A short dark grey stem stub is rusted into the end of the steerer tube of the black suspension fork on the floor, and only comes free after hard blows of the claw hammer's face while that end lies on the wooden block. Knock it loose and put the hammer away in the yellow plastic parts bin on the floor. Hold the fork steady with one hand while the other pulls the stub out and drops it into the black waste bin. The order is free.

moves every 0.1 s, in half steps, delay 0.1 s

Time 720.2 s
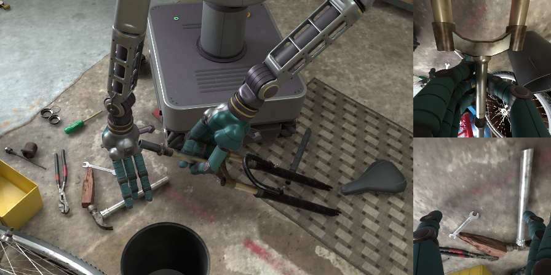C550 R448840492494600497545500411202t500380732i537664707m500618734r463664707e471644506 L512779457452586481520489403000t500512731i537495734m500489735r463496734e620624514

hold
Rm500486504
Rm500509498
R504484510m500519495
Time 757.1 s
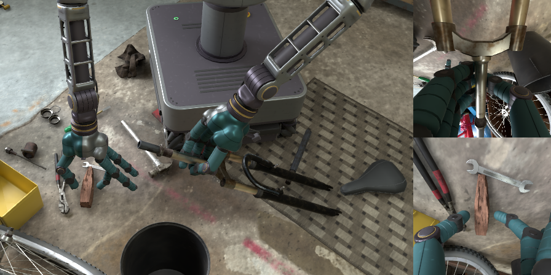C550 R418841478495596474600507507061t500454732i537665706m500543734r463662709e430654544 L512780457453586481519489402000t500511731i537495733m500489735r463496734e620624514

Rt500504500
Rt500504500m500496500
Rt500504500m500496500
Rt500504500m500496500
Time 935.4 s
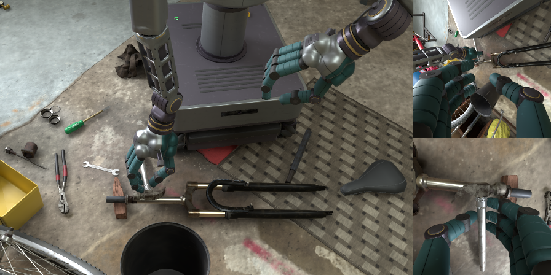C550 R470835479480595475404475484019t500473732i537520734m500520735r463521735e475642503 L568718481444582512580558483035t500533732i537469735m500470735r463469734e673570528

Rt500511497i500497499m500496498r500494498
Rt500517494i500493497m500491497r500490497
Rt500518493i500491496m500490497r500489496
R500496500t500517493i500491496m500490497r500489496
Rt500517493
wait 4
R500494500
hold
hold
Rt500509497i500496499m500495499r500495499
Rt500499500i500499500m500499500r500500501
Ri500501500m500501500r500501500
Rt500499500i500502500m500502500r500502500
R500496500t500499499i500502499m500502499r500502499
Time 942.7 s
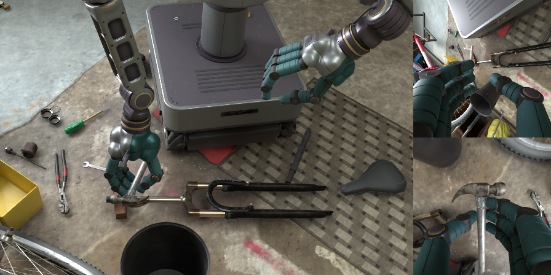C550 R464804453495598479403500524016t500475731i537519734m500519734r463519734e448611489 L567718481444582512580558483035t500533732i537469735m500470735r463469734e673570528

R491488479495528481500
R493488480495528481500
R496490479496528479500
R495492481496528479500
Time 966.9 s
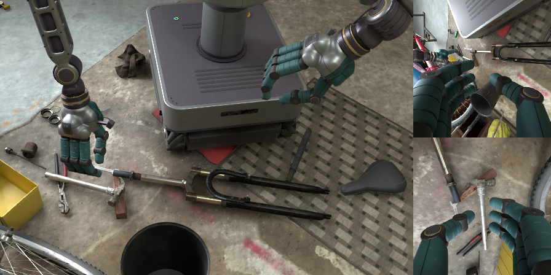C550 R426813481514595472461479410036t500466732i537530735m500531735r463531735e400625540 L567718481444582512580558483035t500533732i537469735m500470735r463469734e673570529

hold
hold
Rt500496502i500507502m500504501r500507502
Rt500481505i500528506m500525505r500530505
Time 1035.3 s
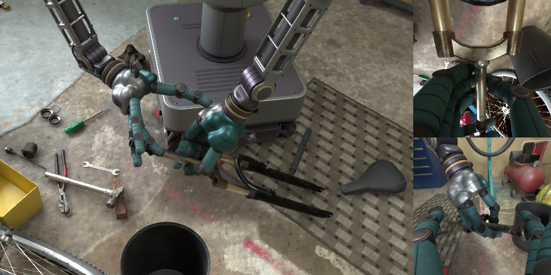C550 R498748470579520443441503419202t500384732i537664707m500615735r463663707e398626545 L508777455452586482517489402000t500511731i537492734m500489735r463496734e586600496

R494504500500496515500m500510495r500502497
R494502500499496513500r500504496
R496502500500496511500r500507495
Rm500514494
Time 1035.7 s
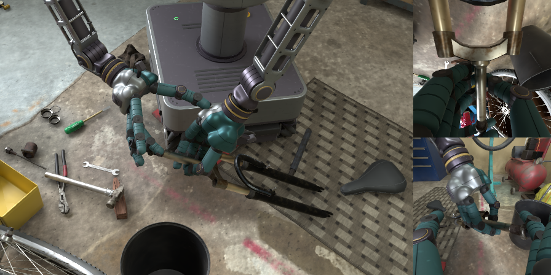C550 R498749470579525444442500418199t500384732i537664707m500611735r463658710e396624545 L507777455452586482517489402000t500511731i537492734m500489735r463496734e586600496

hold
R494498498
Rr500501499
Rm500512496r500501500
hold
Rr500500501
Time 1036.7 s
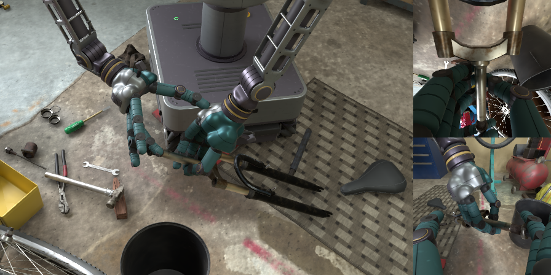C550 R497750471579527445443498418201t500384732i537664707m500613735r463668703e396622544 L507777455452586482517489402000t500511731i537492734m500489735r463496734e585600496

R476496495499498519500
R477494497497500518500
R480494496m500514494
Rm500515494
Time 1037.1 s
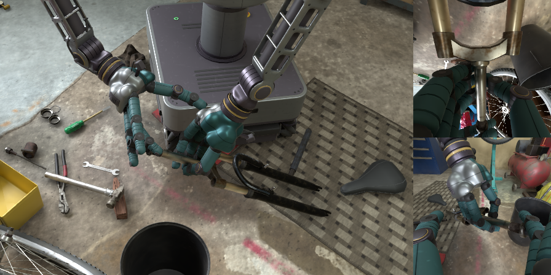C550 R496750471579532447445497417197t500384732i537664707m500610736r463666705e395619543 L506777455452586482518489402000t500511730i537492734m500489735r463496734e585599496

Rm500516493
Rm500517493
hold
Rm500518493
Rm500518492
R481496494495502517500m500518492
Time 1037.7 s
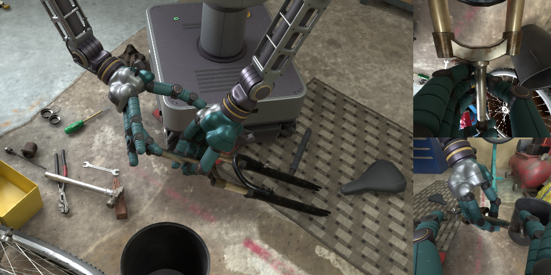C550 R496750471579532447445497416198t500384732i537664707m500610736r463666705e395618542 L506776455452586482518489402000t500511730i537492734m500489735r463497734e585599496

R476498495494502519500m500518492
R474498494495502524500m500519491e474478526
R472498495494504526500m500520491e470474531
R470494494494504526500m500521491e471472529
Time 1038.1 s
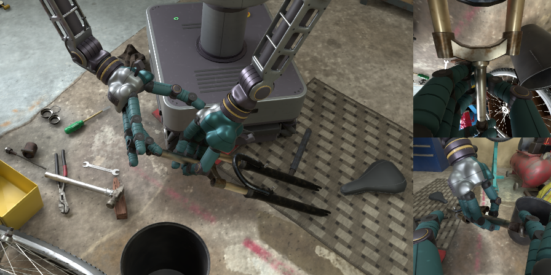C550 R495750471579534449447496416196t500385732i537664707m500609736r463666705e394617542 L506776455452586482518489402000t500511730i537492734m500489735r463497734e585599496

R468496493492504525500m500523490
R471496492492504525500
Rm500523490
Rm500524489r500499500
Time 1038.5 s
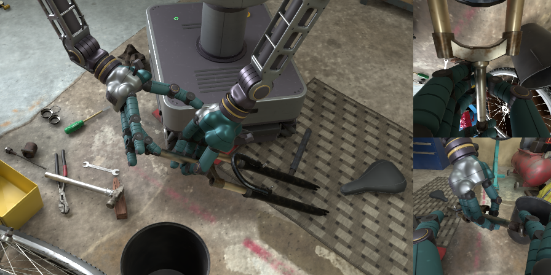C550 R494750471579535450448496415197t500384732i537664707m500609736r463666705e394615541 L505776455452586482518489402000t500511730i537492734m500489735r463497734e585599496

Rm500525489
Rr500498501
R473498491m500525489r500499500
Rm500524488r500500499
R471498490m500524488r500501499
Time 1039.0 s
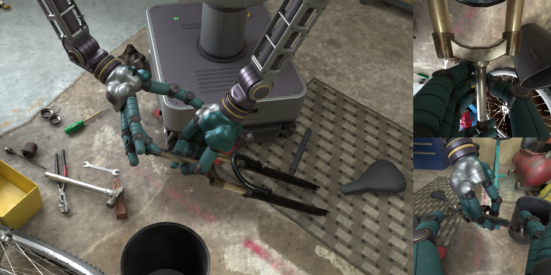C550 R494749471580535451448496414199t500385732i537664707m500612736r463662708e394615540 L505776455452586482518489402000t500511730i537492734m500489735r463497734e585599496

R469496492r500503498
R465496490491508527500m500525488r500504497
R463494491490508529500r500502499
R461494490m500526488
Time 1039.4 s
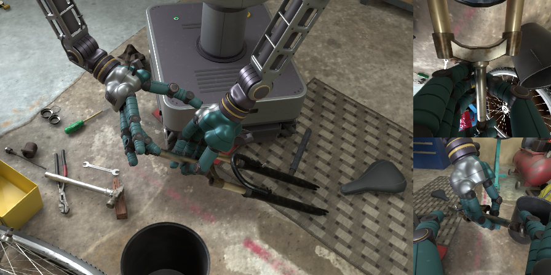C550 R493749471580536451449496414198t500384732i537664707m500611735r463663707e394614539 L505776455451586482518489402000t500511730i537492734m500489735r463497734e584599496

R461494490489510528500r500500501
R461494489m500527487
hold
Rm500530486r500499501
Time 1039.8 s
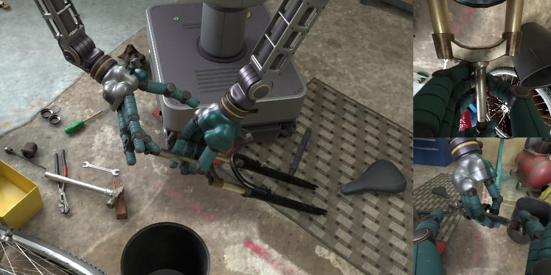C550 R492749472580537453452493412196t500384732i537664707m500608736r463665706e394612537 L505775455451585482518490402000t500511730i537492734m500488735r463497733e584599496

Rr500500499
Rm500532485r500498501
Rm500533485r500499501
Rm500533485r500500501
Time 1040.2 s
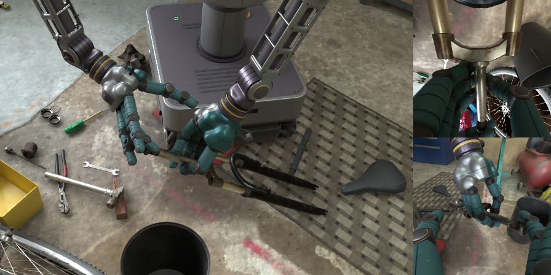C550 R491750473581537454454492412196t500384732i537664707m500609736r463662708e394612537 L504776455451585482518490402000t500511730i537492734m500489735r463497733e584599496

Rm500533485r500500501
Rm500534484r500499501
Rr500497503
R482464471497524512500m500534483
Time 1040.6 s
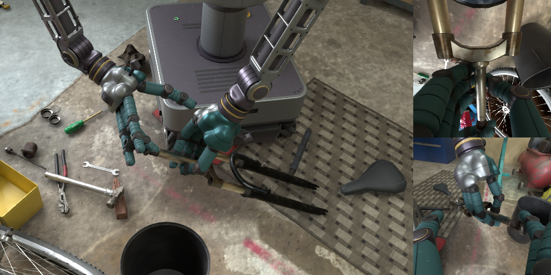C550 R491753474581538455455491411197t500385732i537664707m500610736r463667704e394613537 L504777455452586482518490402000t500511731i537491734m500489735r463495734e584600496

R491450464499528497500m500534483r500495504 Li500509496
R496438453499530491500
R496440451497528492500r500492507e472492547
R507470477496518500500r500496504
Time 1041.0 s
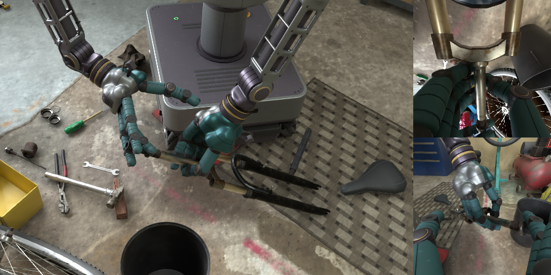C550 R492747472583527451449500414202t500385732i537664707m500619732r463665705e396618540 L506777454452586481518489402000t500511730i537491734m500488735r463496734e584600497

R509498489497516501500t500501500m500520490r500496504
R510498491497512497500t500503500m500499500r500497503
R511494494497508492500t500505502i500498501m500485505r500493506
R506490496497506490500t500510503i500494505m500476507r500490509
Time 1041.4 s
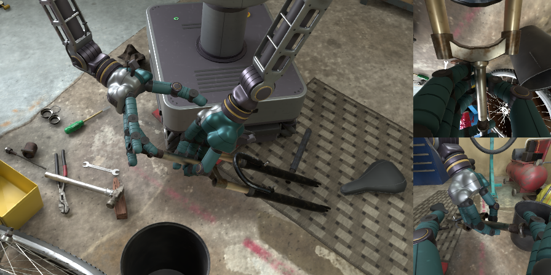C550 R495747470580522445443503418202t500386732i537664707m500618732r463667704e396622544 L507777455452586482518489402000t500512731i537491734m500489735r463497734e586600496

R505486498498504488500t500517505i500490508m500468508r500490508
R503486499499502491500t500519505i500490508m500468506r500490508
Rt500516503i500490508m500476503r500490508
Rt500512500i500490507m500485500r500490508
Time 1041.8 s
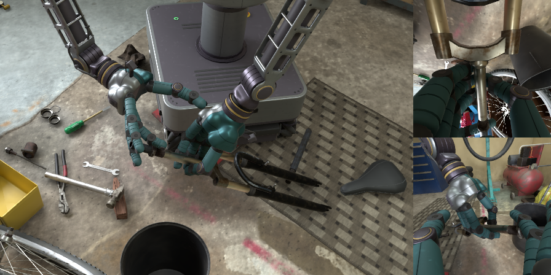C550 R496745469580515442441507420152t500402737i537654715m500583741r463658711e398626545 L508777455452586482518489402000t500511730i537491734m500488735r463497733e586599496

Rt500510499i500489507m500490499r500490508
Rt500511498i500489507m500490498r500490507
Rt500509497i500489507m500495497r500489507
R499492502t500491495i500520485m500523494r500508494
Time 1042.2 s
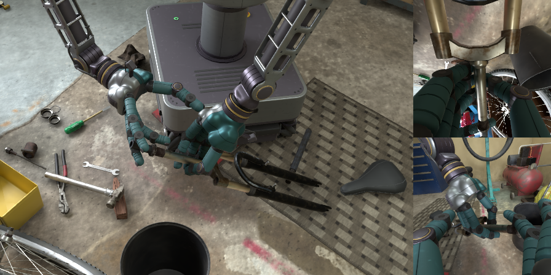C550 R495745469580516442440507420124t500415737i537641724m500568740r463652716e398626545 L508777455452586482517489402000t500511730i537492734m500488735r463497733e586599496

R493490501i500521485r500511492
R485486500i500521485r500513490
R475484498t500493499i500510492r500512489e491488501
R466478499r500510490e487482501
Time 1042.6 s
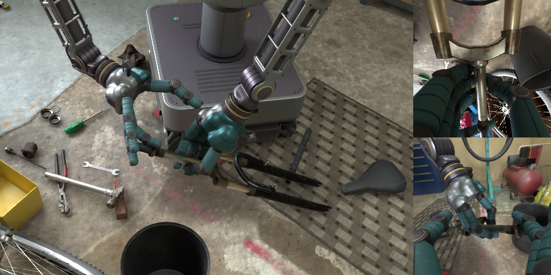C550 R493744469580515442441508420157t500406732i537661709m500591734r463662709e398625545 L508777455452586482517489402000t500511730i537492734m500488735r463497733e586599496

R455472499t500514499m500496500r500504496e483474499
R439460497499498502500t500517499m500490500r500498502e476458496
R422454494500498504500t500513499m500487500r500495505e469446496
R421464498504498512500t500505500m500487500e466432493
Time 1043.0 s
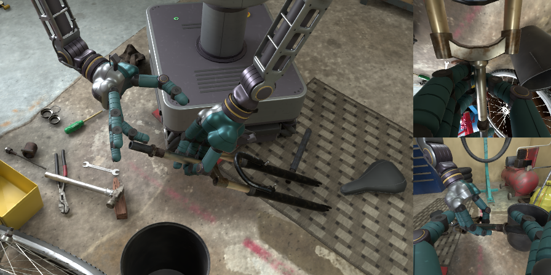C550 R483738468580517442441507420140t500417732i537664707m500586734r463667703e393619546 L507777455452586482517489402000t500511730i537492734m500488735r463497733e586600496

R431482504507496520500m500487500e470428488
R441498508508496527500t500502500m500487500
R442506509511496532500t500506500m500487500
R446508510512496535500t500509500m500487500
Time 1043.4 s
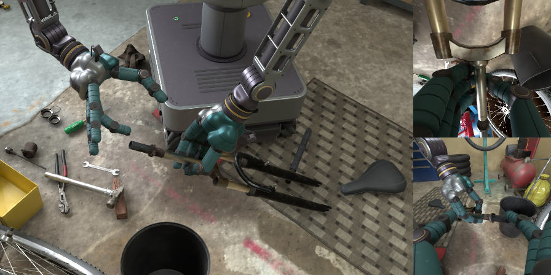C550 R468736469577532445441502419123t500419732i537664707m500570734r463664706e386603545 L508777455452586482517489402000t500511730i537492734m500488735r463497733e586600496

R447510508512496535500t500510500m500488500
R448516511513496536500t500509500m500488500e488434487
R448522511513496538500t500508500m500488500e492444488
R447532513513496538500t500511500m500488500e496458488
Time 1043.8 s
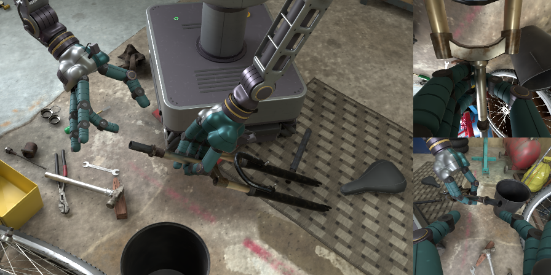C550 R457740471568554450443495418098t500429732i537664707m500555734r463664706e382588542 L507777455452586482517489402000t500511730i537492734m500488735r463497733e586600496

R452544513513496536500t500512500m500489500
R453558513513496536500t500512500m500489500
R456566512511498537500t500512500m500489500
R458576513511498537500t500512500m500490500e497538523
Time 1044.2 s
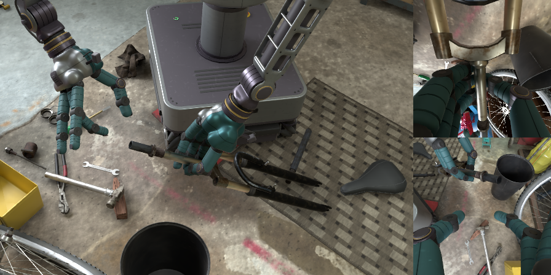C550 R446752474553573457447489416072t500442732i537664707m500542734r463664706e382582540 L507777455452586482517489402000t500511730i537492734m500488735r463497733e586600496

R459584516513498538500t500512500m500496500e494562547
R460588514513498538500t500512500m500497500
R458588513510500539500t500512500
R458588513511500537500t500501500m500497500
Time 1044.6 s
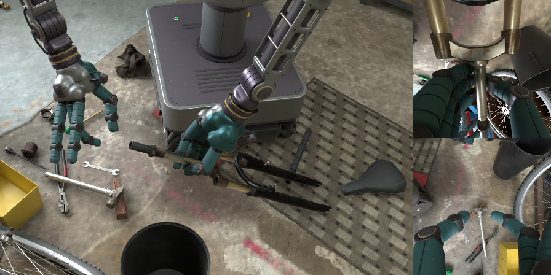C550 R438770477535587465453484413052t500455732i537664707m500535734r463664706e381592546 L508777455452586482517489402000t500511730i537492734m500488735r463497733e585599496

R461590512508500533500t500506498i500496503m500487497r500494506e524630590
R472594506506502528500t500504500i500500499m500500501r500499500e539616546
R482600508505502524500t500506499i500499500m500495499r500498501e550614531 L503488503
R491598505502502520500t500511498i500499500m500490497r500494505e555606518
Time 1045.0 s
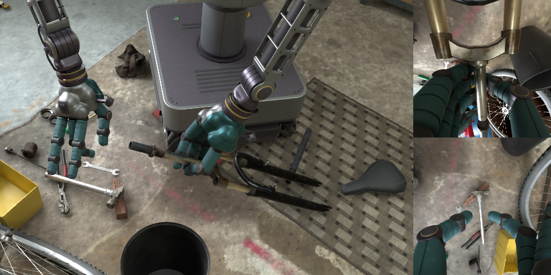C550 R430790479518594472457482411039t500461731i537658712m500529734r463661709e385612558 L508777455452586482517489402000t500511730i537492734m500488735r463497733e585599496

R496594505502502516500t500502501i500507494m500504501r500503498e557596508
R501582503499502513500i500509492e555584503
R502568501500500511500i500512489e551570502
R502552501499500508500i500506494e545556501 L502488505
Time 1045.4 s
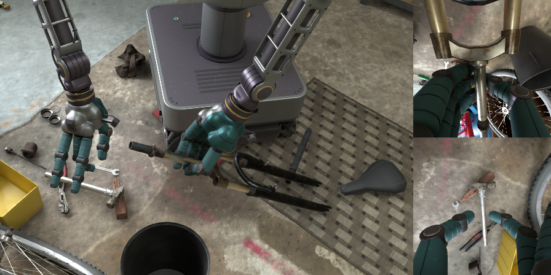C550 R429809480510596475459481411038t500465732i537660711m500531734r463663707e395629557 L508777455452586482518489402000t500511730i537492734m500488735r463497733e585599496

R504540502500502506500t500499500i500506495e537544500
R502520501i500506494
R503504499498500504500
Ri500505495
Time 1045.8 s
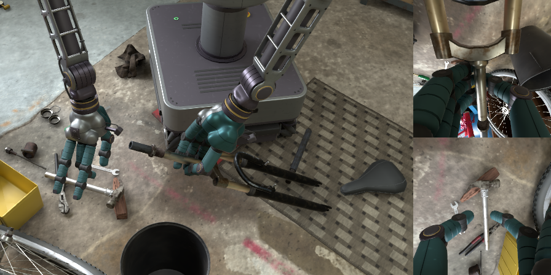C550 R429817480507597475460480411041t500464732i537661710m500533735r463664707e402636555 L508777455452586482517489402000t500511730i537492734m500488735r463497733e585599496

Ri500506495
R502496501t500501500i500504496m500499500 L503488503
R502506496i500503497m500497499
R504524491499498502500t500505499i500498502m500493498r500498502
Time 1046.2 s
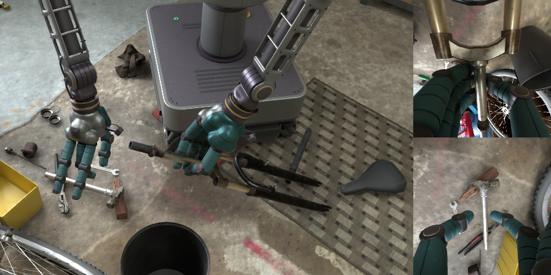C550 R429816480506597475460480411041t500464732i537664707m500533735r463664707e402637556 L508777455452586482517489402000t500511730i537492734m500488735r463497733e585599496

R505542483498496504500t500501499i500501500m500498499r500500499
R506550481498496504500t500504499i500496504m500494499r500498502
R503550482t500499500i500500499m500502501r500501499
R505550483498498504500t500502500i500499500m500498500r500503497
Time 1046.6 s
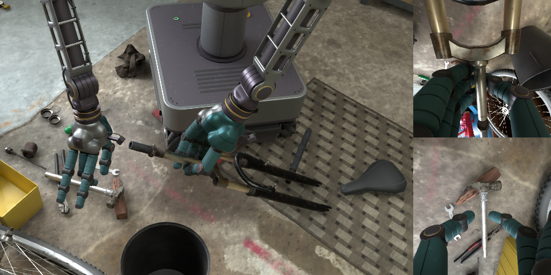C550 R430826476506597475462479410033t500467731i537662708m500528733r463660711e409642549 L508777455452586482517489402000t500511730i537492734m500488735r463497733e585599496

R503542486t500500501i500503497m500503501r500504496
R502530490t500500501r500504496
R500520496r500506495 Lr500506497
R500518496
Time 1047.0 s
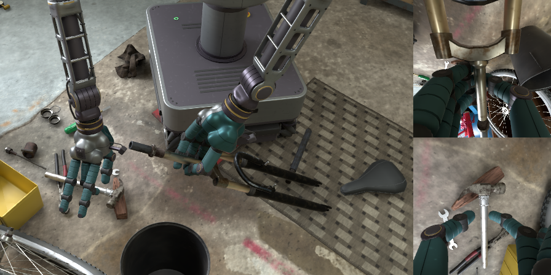C550 R430834474506596474463478410035t500467732i537665706m500530734r463660710e421647540 L508777455452586482517489402000t500511730i537492734m500488735r463497733e585599496

R499516493r500504496e546520478
R497514490r500500499e540530501
R498510495
hold
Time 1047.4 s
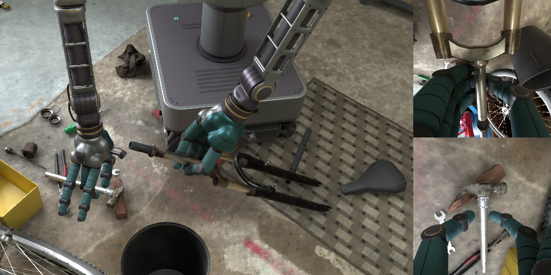C550 R430838472505596474463478410035t500467732i537665706m500530734r463664707e428650536 L508777455452586482517489402000t500511730i537492734m500488735r463497733e585599496

Rr500501500
hold
R502494501
Rt500504500m500497500
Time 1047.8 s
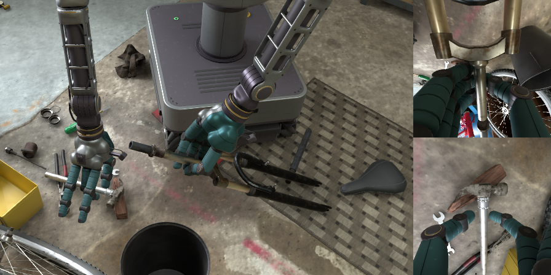C550 R430839472505596474463478410035t500467732i537665706m500530734r463665706e430652537 L508777455452586482517489402000t500511730i537492734m500488735r463497733e585599496

Rt500505500m500496500
Rt500505500m500496500
Rt500505500m500496500
Rt500505500m500496500
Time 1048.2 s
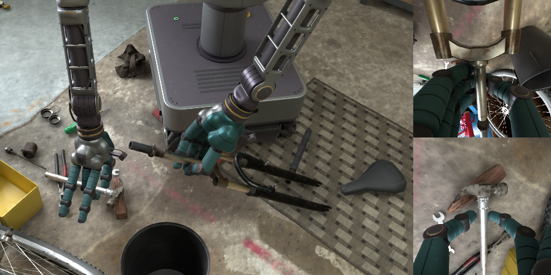C550 R430839472505596474463478410027t500471732i537665706m500526734r463664707e430652537 L508777455452586482517489402000t500511730i537492734m500488735r463497733e585599496

Rt500505500m500496500
Rt500505500m500496500
Rt500505500m500501500 Li500509496
Rt500505500m500501500
